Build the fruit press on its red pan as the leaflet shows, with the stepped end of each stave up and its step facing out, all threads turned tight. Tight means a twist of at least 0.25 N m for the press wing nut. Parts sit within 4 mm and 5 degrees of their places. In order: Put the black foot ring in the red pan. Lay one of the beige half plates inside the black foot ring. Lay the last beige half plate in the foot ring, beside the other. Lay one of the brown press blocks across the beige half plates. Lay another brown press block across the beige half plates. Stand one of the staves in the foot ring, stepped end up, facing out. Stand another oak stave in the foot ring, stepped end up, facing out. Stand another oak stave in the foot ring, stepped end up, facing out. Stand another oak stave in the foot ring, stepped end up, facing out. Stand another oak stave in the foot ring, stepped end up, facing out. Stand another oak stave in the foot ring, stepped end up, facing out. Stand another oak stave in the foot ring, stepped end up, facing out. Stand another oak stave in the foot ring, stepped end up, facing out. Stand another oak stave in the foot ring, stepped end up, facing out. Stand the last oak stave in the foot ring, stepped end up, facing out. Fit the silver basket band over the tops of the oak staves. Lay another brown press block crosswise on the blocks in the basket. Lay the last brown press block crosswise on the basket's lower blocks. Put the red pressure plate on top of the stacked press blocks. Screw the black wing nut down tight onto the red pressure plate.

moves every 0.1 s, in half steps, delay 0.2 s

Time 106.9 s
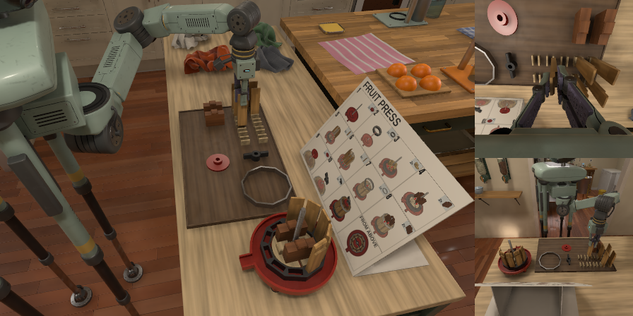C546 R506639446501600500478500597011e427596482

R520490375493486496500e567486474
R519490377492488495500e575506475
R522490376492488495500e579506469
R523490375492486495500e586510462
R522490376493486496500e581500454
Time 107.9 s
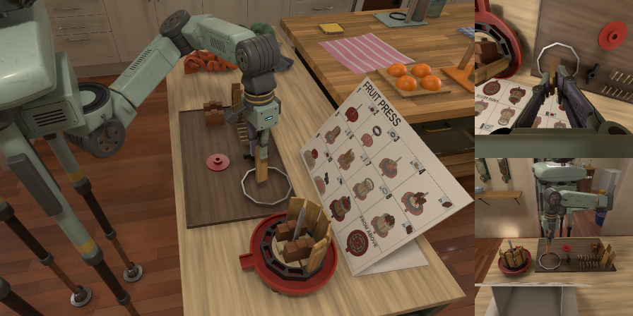C546 R517633381509599492456511589011e468593459

R521496392498488499500e556488415
R519496417499490497500e538486432
R514498445499494497500e530502453
R507502474e518512479
R504502493
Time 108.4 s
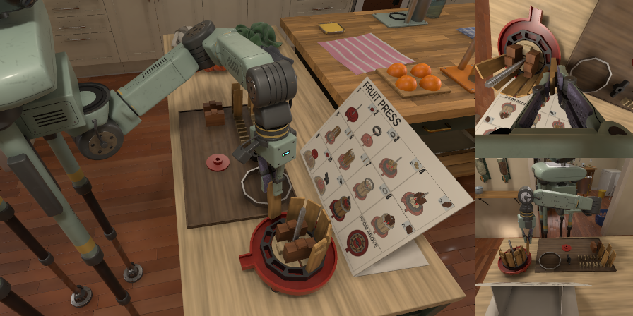C546 R523632354511599492447513584011e482592440

hold
hold
hold
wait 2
R499500502
hold
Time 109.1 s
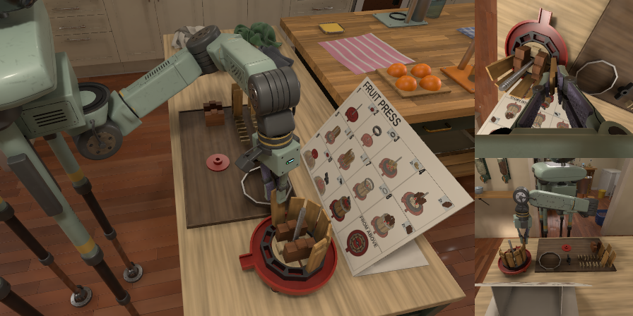C546 R523632353511599492447513584011e483593439

hold
hold
R502506501500498500500
R502512501503498499500
R500514500503498499500
R498510499
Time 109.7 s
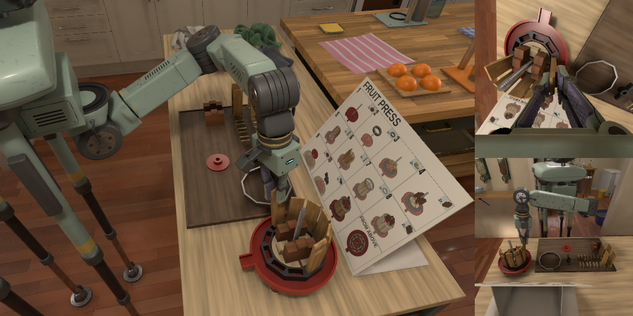C546 R523633353511599492446513583011e483594439

R498508499
R497506501
R497504501501500503500
R498504499502500504500
R503508495505500508500
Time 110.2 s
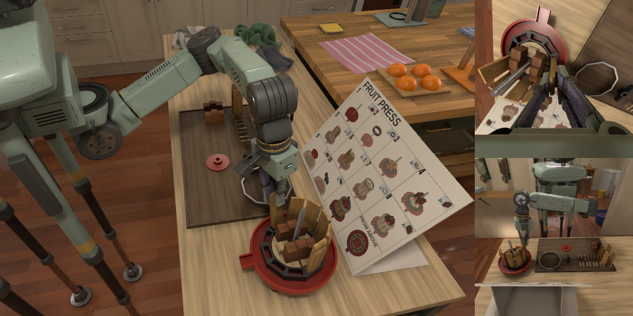C546 R523635353511599493446512583011e483594439

R509510494510500511500
R512512493509500513500
R512512493508500510500
R509514496507500507500
R507514497504500505500
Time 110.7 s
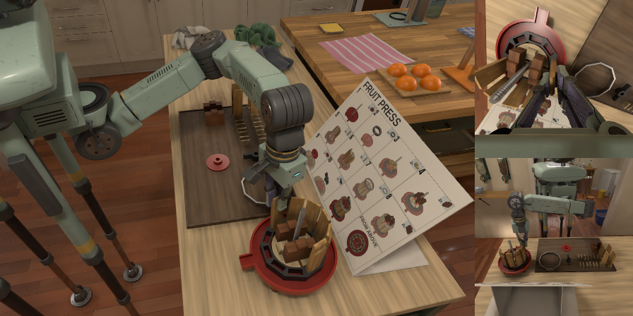C546 R525638351502600500445501584011e487595433

R503514499
R503510499
hold
hold
R500502500501500498512
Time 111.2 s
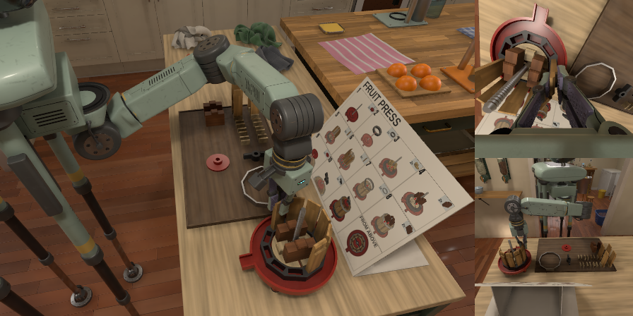C546 R526640351500600501445499584011e488596431

hold
hold
R500500500
R500488500
R500464500
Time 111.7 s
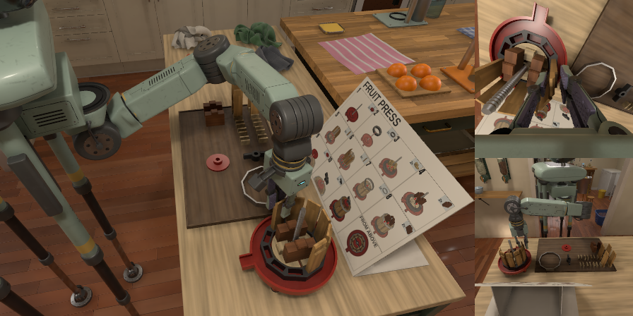C546 R526641351500600501445499584023e488596431

R499446502
R500444504
R500456522500502500500
R498470548500506500500
R493484581500508500500
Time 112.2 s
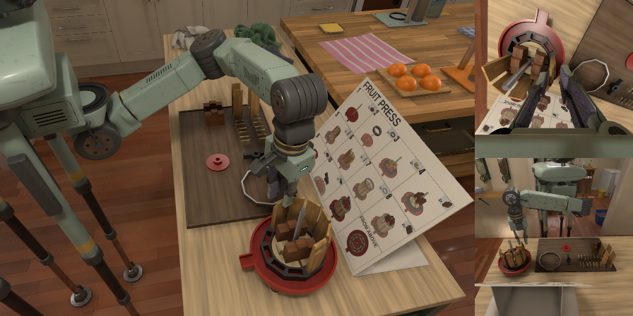C546 R526629354501600501446499584023e486591430

R492494609500510500500
R492502625499512502500
R490508631501512503500
R491510629502512501503
R490512631502512501503e436522582
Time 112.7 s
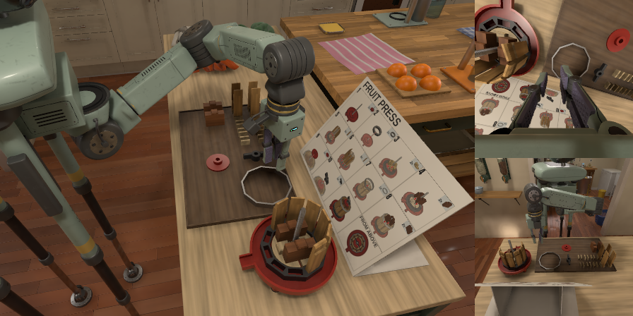C546 R523628384501600500455500589023e476595452

R490510631502512501500e428514575
R491510629502512501500e421498564
R491508629501512503500e416494558
R491508629501512503500e426506550
R491508629500512500500e425502543
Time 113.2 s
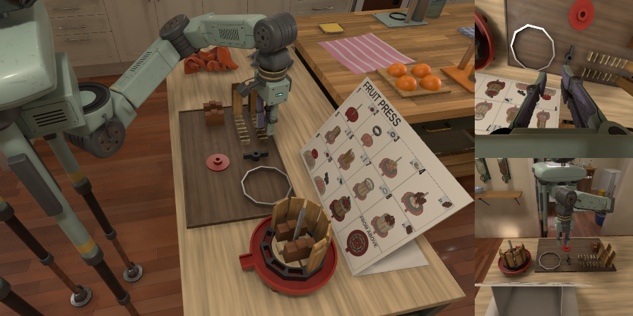C546 R521631418500600500465500594026e456597471

R491510629500512500500e425496535
R490508631502512501500
R491508629502512501500
R491510627502512501500e456516521
R491510622502512501500e452494512
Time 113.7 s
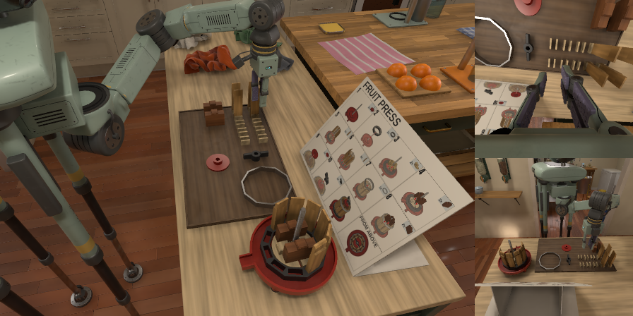C546 R518633453500600499476500597026e439600480

R493506600503510499500e463486505
R494504577501506498500
R498504544501504498500
R500502519
hold
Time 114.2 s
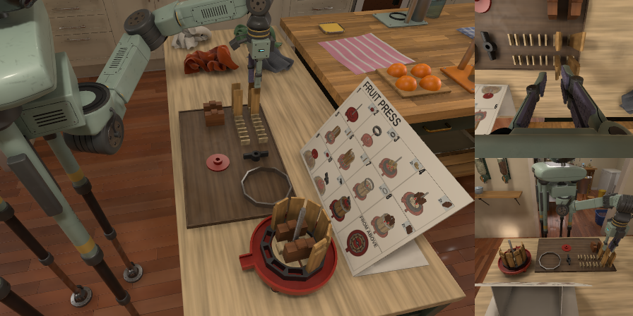C546 R517635473500600500483500598026e431600483

hold
hold
hold
R503518499
R506536499
R504548500
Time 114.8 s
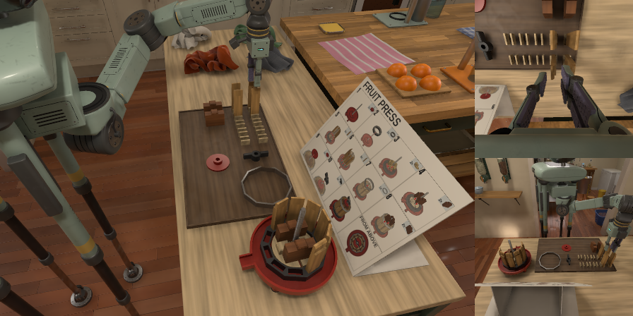C546 R517635473500600500482500598026e431601483

R501548498
R500544500
R500536500
R499522502
hold
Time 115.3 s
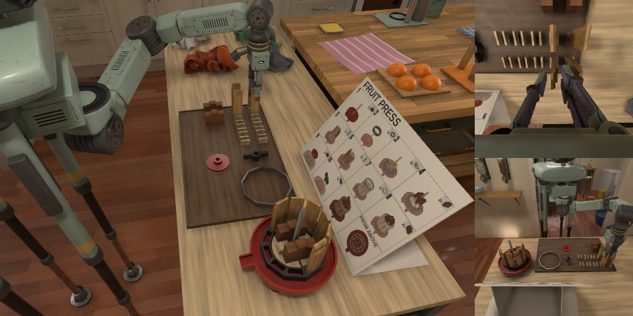C546 R517647473500600500482500598026e430606485

R500500500
R501500498500500500474
hold
hold
hold
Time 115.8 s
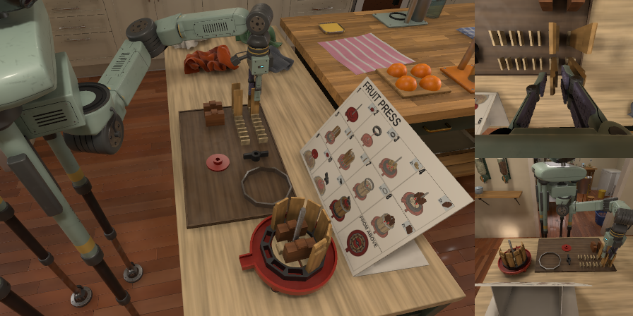C546 R517648473500600500482500598019e430607485

hold
hold
hold
hold
hold
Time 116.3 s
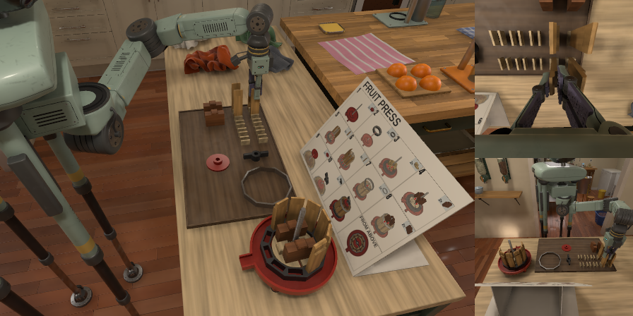C546 R517648473500600500482500598011e430607485

hold
R500480500
R499462497
R499458487500498500500
R496472469499494502500
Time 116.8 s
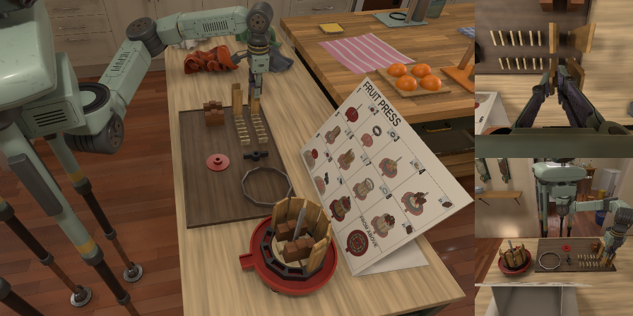C546 R517643472500600500482500598011e430605485

R497480434500486500500
R496486402500478500500
R492488381498474499500
R492490371496472500500
R491490369495470497500
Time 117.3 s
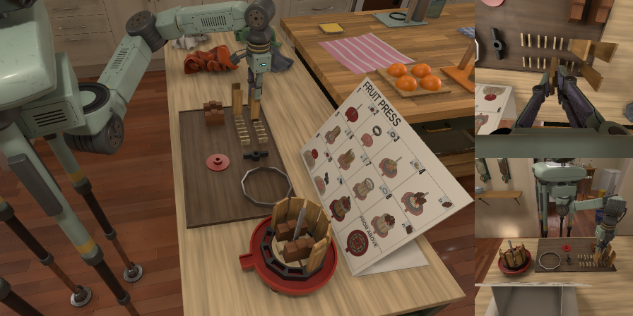C546 R516639450501600500466500594011e433599482

R492490364495470497500e529464476
R492490364493470496500
R490490366493470496500e549488475
R492490367494470494500e564506474
R493490365494470494500e575508467
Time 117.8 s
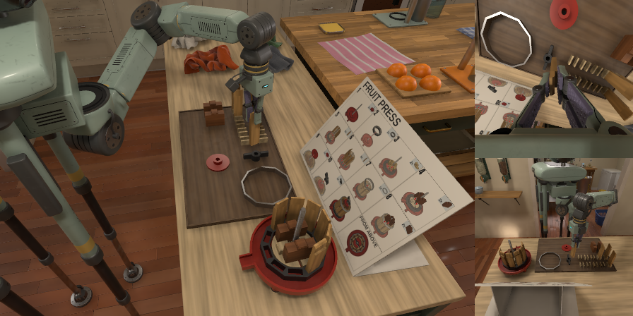C546 R513636415505600497442505581011e442592476

R493490365494470494500e577498457
R492490364494470494500e582496446
R494490368497470493500e587500434
R494490371497470493500e586498424
R496492369498470496500e587500411
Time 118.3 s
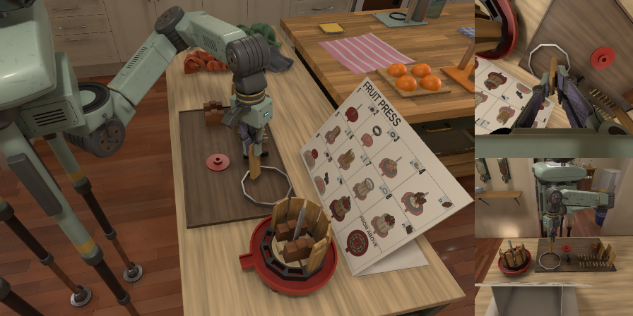C546 R512634384510599497424510564011e463592463

R498490366498470496500e581492400
R506494376498472496500e574500395
R515494386498472496500e561498397
R522500417498478499500
R527502446498484499500
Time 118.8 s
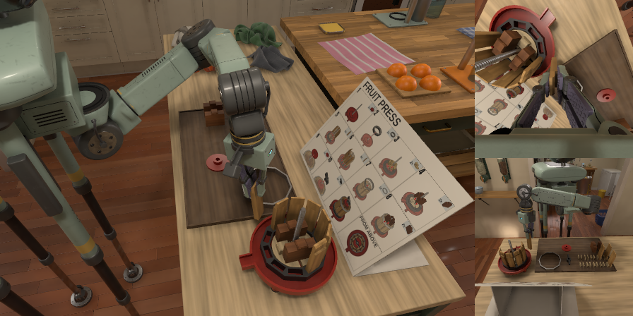C546 R513632348514599499409513540011e483591437

R519502477
R509500494
hold
hold
R502508504
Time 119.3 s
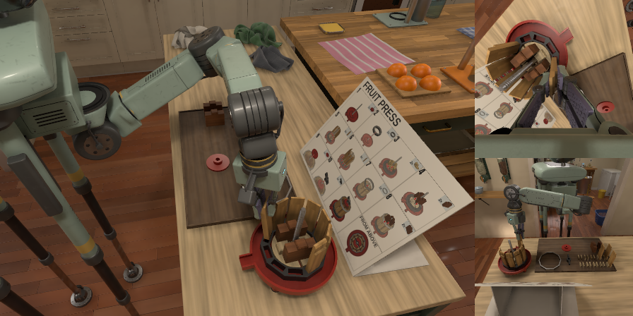C546 R516632343514599499408513536011e486590429

R503516507503500499500
R502516504
R500510500
R498508499
R496506500
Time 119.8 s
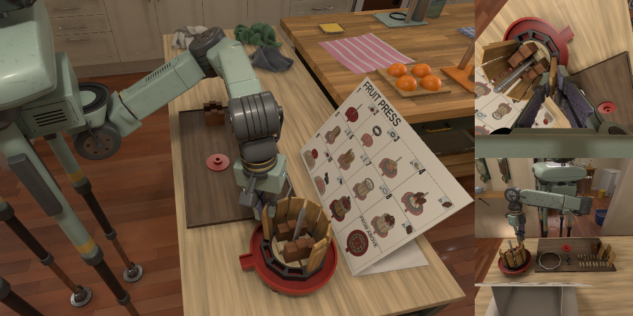C546 R516635344515599501408513536011e486591430

R497506498499500502500
R499504497500500504500
R506506499501500510500
R512508500500500514500
R513512501499500516500
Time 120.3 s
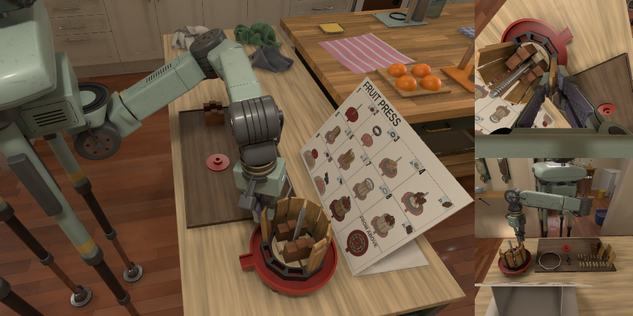C546 R517637344510600501407509536011e487592429

R513514501499500513500
R509514501500500507500
R507514500500500504500
R504512500
R502510501
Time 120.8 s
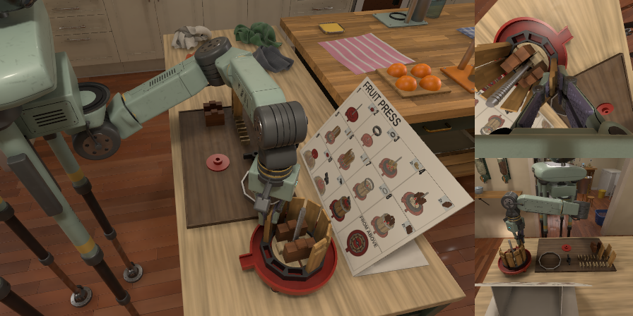C546 R519640344500600500407500536011e490596428

hold
hold
hold
R502504501502500501512
hold
hold
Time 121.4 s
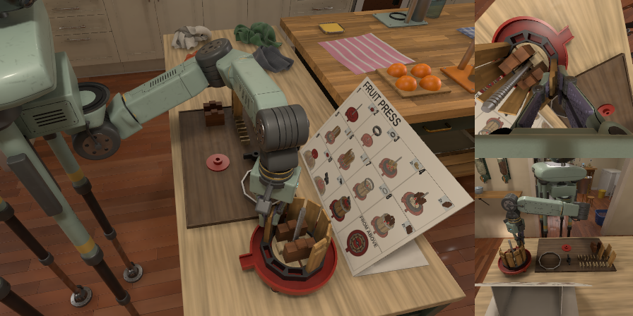C546 R519641344500600500407500536011e490597428

R500500500
hold
hold
R500486500
R500462500
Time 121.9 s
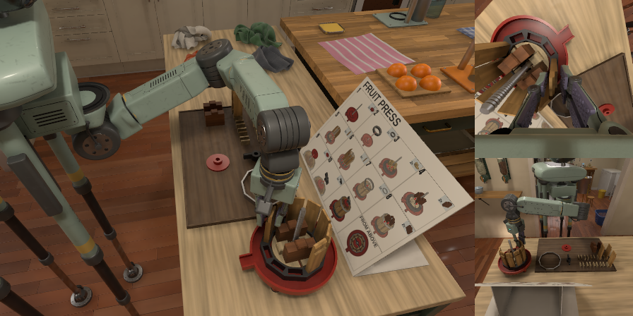C546 R520641344500600500407500536023e490597427

R499446502
R498444506500502500500
R498456525500506500500
R496468554500514500500
R492482590500520500500
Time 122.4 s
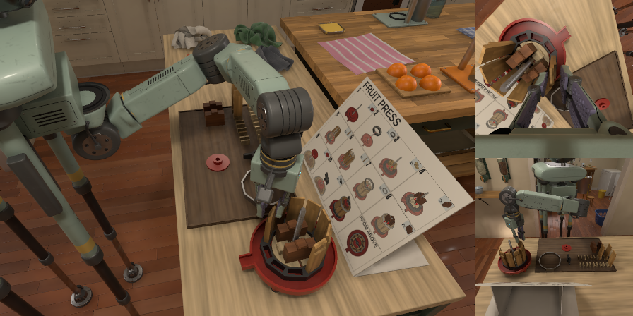C546 R519631345500600500407500537023e488592427

R489494614500526500500
R484502630500530500500
R479506634502532501500e440522606
R479510634502532501503e425510599
R479510634501530503500e414506595
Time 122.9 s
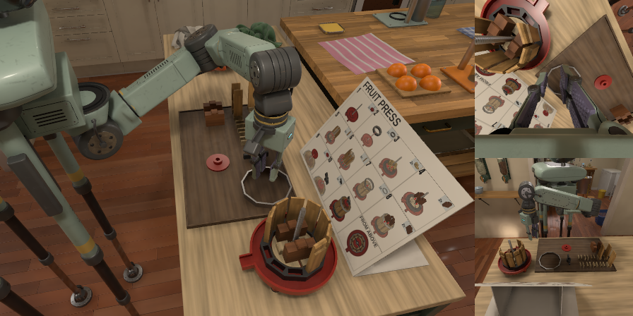C546 R516628375501600500419501559023e477596452

R480510632501530503500e409504584
R481510635502532501500e399494573
R481510635503532502500e403504566
R480508636503532502500e404502555
R481510635502532501500e402502546
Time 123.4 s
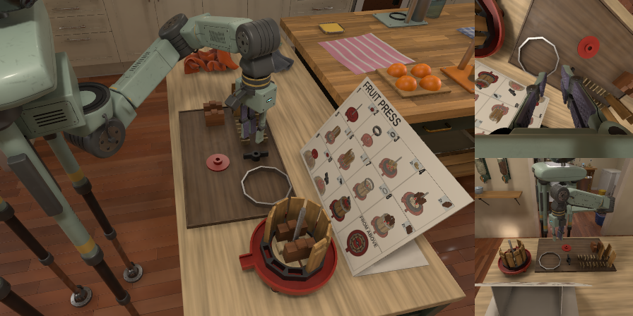C546 R511630410501600500439501579026e452597473

R481510635502530501500e403500538
R481508630502530501500e415504529
R481510635502532501500e418500521
R482510629502530501500e433508516
R483508627502528501500e442508513
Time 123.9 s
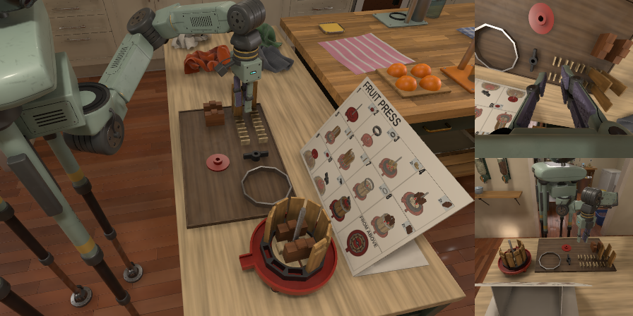C546 R506632442500600500461500592026e428599483

R486508607502526501500e452496505
R488506578502518501500e468496501
R494502546502512501500e485502502
R500500519
hold
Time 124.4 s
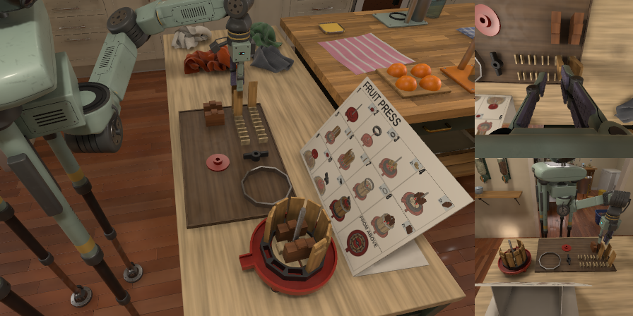C546 R502634470500600500482500598026e417600485

hold
hold
hold
R501518498
R503536499
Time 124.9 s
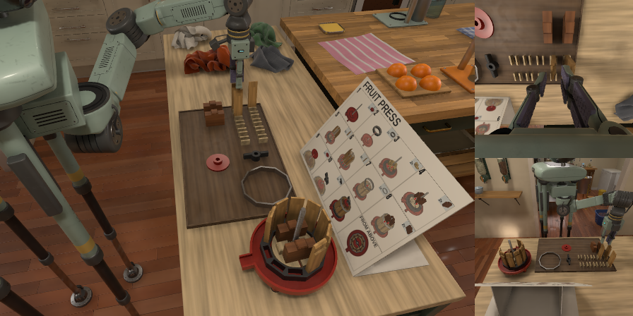C546 R502634470500600500483500598026e417600485

R503546499498498499500
R502546501
R500544500
R500538500
R500522500
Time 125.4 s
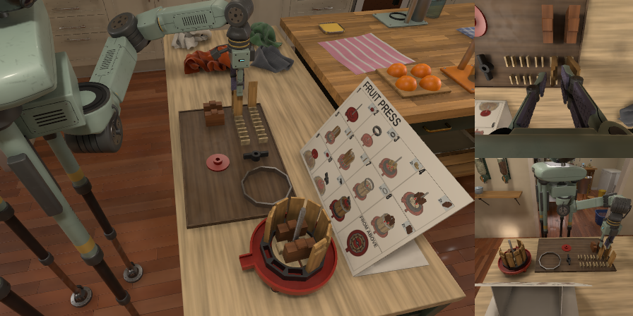C546 R502645470500600500482500598026e416605487

hold
hold
R500498500500500500474
hold
R500500500
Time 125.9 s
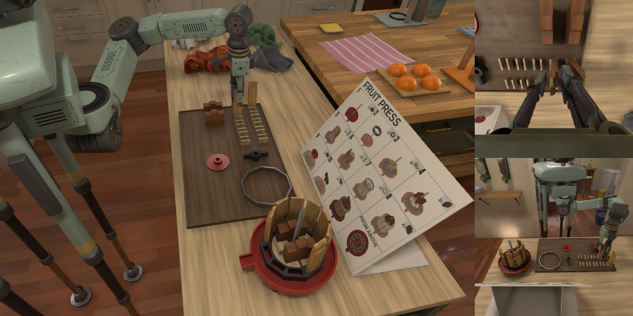C546 R502648470500600500482500598026e416607487

hold
hold
hold
hold
hold
